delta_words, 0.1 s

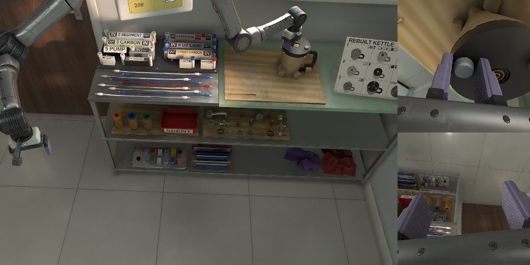R -562 1091 712, 0 100 0, -97 0 -26, 94. L 500 1239 1497, 0 100 -1, 71 1 70, 30. Base. Camera 1456, 2 80 59, 100 -2 0

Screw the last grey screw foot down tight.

R right 0 L right 0 tipaway 1 ccw 6 close 10 B500500500
